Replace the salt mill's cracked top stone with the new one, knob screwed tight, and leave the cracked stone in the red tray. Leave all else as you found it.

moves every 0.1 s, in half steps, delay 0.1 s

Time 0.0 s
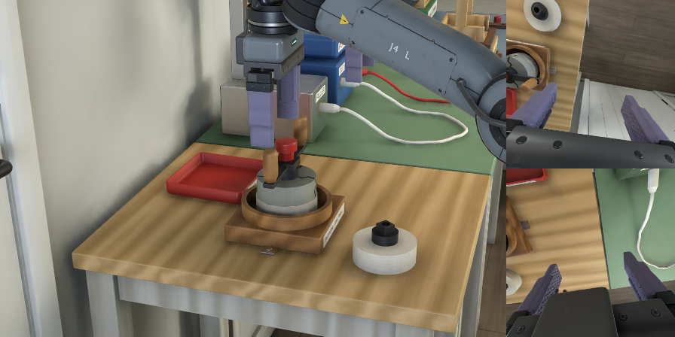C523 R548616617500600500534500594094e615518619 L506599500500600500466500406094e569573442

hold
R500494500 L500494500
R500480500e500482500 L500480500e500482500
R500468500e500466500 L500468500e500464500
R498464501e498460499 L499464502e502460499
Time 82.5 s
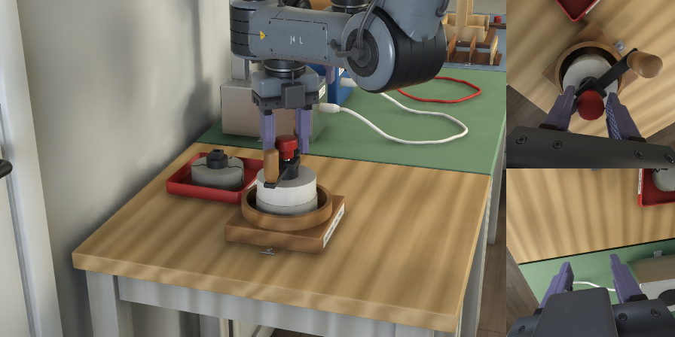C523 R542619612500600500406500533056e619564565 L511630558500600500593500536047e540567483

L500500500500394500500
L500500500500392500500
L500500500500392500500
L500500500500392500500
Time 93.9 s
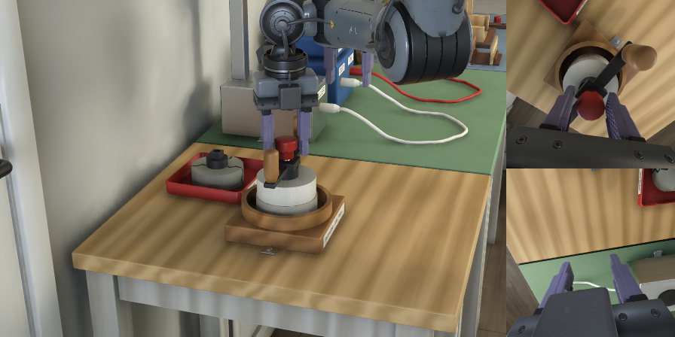C523 R542619612500600500406500533056e619564565 L511631558500600500599500516046e549566488

hold
L500500500500500500460
L500500500500500500460
L500500500500500500460
hold
L500500500500502500460
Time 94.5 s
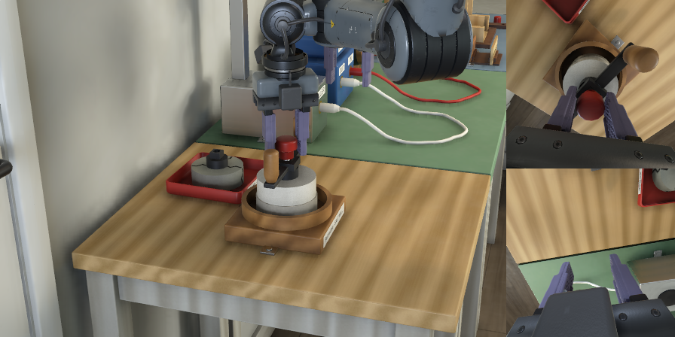C523 R542619612500600500406500533056e619564565 L511631558500600500598500517035e549566488

hold
hold
L500500500500518500500
L500500500500542500500
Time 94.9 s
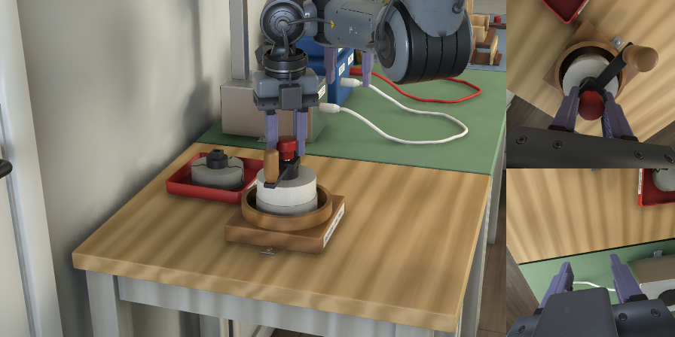C523 R542619612500600500406500533056e619564565 L511631558500600500599500515034e549566488

L500500500500572500500
L498500501500596500500
L498500501500606500500
L498500501500610500500
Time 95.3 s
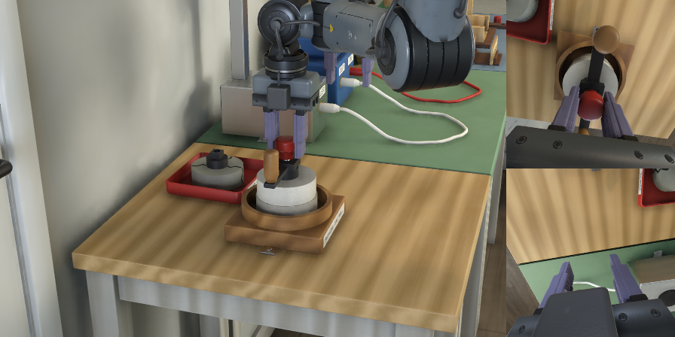C523 R542619612500600500406500533056e619564565 L512631558500600500590500456034e549567484

L498500501500610500500
L496500501500610500500
L496500501500610500500
L496500501500610500500
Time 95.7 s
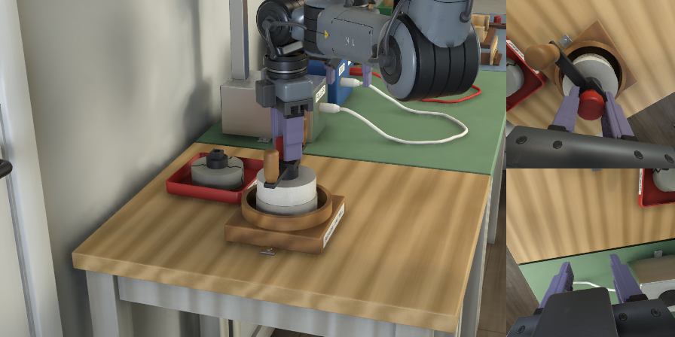C523 R542619612500600500406500533056e619564565 L512631558500600500527500404034e549568479

L495500504500610500500
L495500504500610500500
L495500504500610500500
L495500505501610502500
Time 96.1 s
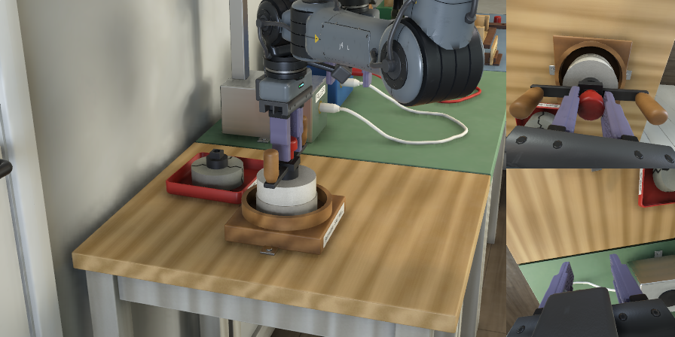C523 R542619612500600500406500533056e619564565 L512631558500600500446500416034e549569476

L495500505501610502500
L495500505500608500500
L498500507500608500500
L498500507501610502500
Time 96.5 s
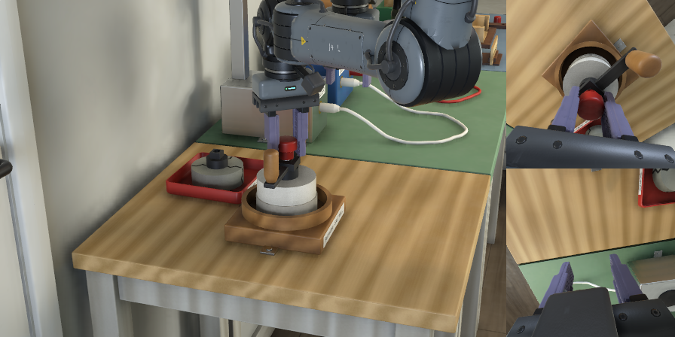C523 R542619612500600500406500533056e619564565 L512631558500600499401500484034e548569476

L498500507502610499500
L500500506502610499500
L500500506502610499500
L500500506500610500500
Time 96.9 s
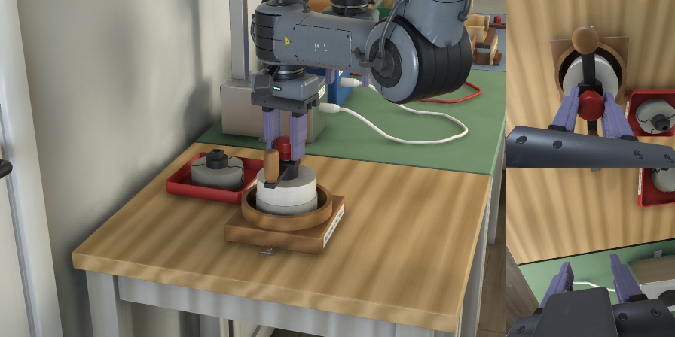C523 R542619612500600500406500533056e619564565 L511631558500600499422500563034e546568478

L502500506500610500500
L502500506502610499500
L502500506500610500500
L501500504500610500500e471492516
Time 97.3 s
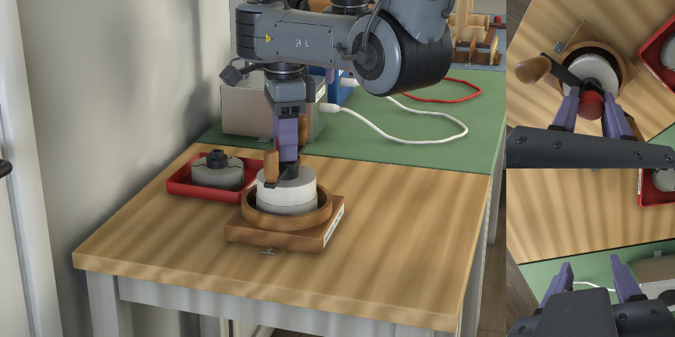C523 R542619612500600500406500533056e619564565 L511631558500600500495500600034e542567481

L503500503500610500500e488496508
L502500501500610500500e497500503
L502500501500610500500e499500502
L501500502500608500500e498500501
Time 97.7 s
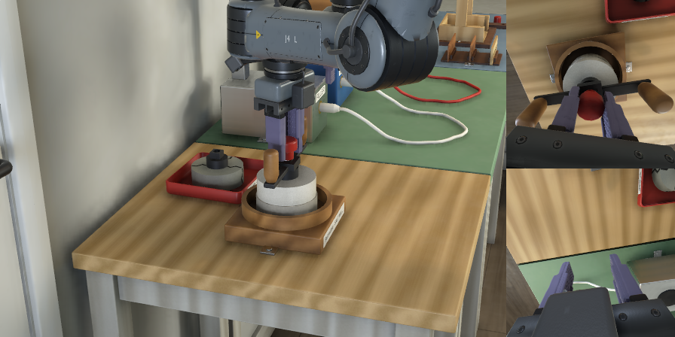C523 R542619612500600500406500533056e619564565 L511631558500600500572500570034e538566483

L500500500500590500500e500498500
L500500500500568500500e500500500
L500500500500538500500
L500500500500512500500
